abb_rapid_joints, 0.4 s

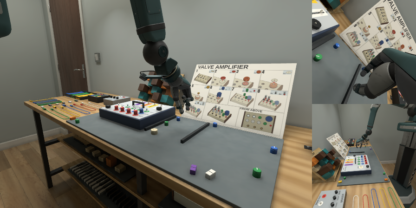R joints 41 60 106 -29 -15, 494 -368 106, -1 -20 -98, 87 -48 9, 12, tips 15 28 124, 15 66 125, 7 43 74. Torso joints 818. Base. Camera -104 -406 266, 94 23 -23, 24 -97 -1
MoveAbsJ [40.9,60.2,105.7,-29.1,-14.9], vmax, fine, tool0;
g_MoveTo 12.0;
Set_thumb [15.1,27.6,124.0];
Set_index [15.1,65.9,125.3];
Set_middle [6.6,43.3,74.3];
Set_torso [818.0];
Set_base [0.0,0.0,0.0];

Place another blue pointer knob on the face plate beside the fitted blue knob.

MoveAbsJ [50.0,64.7,94.7,-23.5,-23.5], vmax, fine, tool0;
g_MoveTo 11.7;
Set_thumb [15.1,27.5,124.0];
Set_index [15.0,66.2,125.3];
Set_middle [6.5,43.2,73.7];
